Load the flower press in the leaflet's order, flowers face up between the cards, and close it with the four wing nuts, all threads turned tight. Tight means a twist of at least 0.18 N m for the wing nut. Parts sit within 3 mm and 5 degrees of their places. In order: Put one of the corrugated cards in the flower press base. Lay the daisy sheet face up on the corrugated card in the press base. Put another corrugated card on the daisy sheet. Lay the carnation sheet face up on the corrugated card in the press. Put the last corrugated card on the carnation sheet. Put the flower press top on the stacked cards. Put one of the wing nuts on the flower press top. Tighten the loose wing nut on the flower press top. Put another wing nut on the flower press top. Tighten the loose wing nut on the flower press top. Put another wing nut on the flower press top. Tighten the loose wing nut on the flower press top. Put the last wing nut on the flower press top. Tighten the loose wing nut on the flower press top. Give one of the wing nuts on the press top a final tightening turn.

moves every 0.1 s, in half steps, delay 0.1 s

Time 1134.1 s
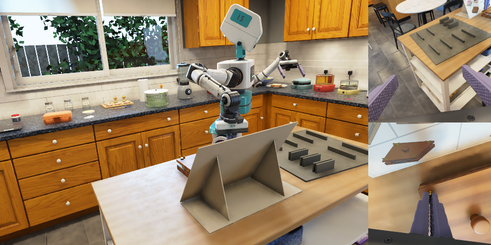C515 R543615501500600500400500495002e512525566 L695554707496550414400503506128e649571792

hold
R500502500500508500500
R500502500500548500500
R500502500500594500500
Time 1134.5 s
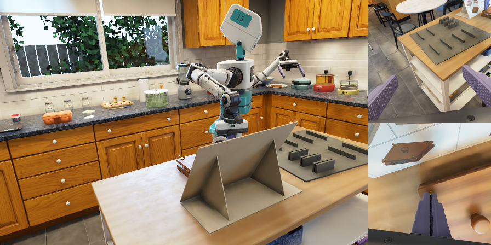C515 R543615501500600500400500498002e512525566 L695554707496550414400503506128e649571792

R500502500500614500500
R500502500500616500500
R500502500500616500500
R500502500500616500500
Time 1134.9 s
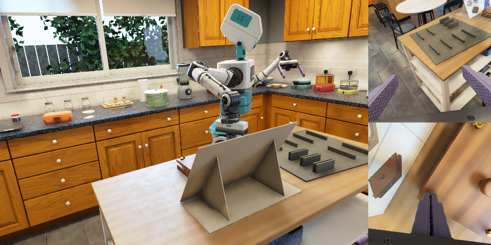C515 R543615501500600500436500577002e513522565 L695554707496550414400503506128e649571792

R500502500500618500500
R500502500500618500500
R500502500502616499500
R500502500502616499500
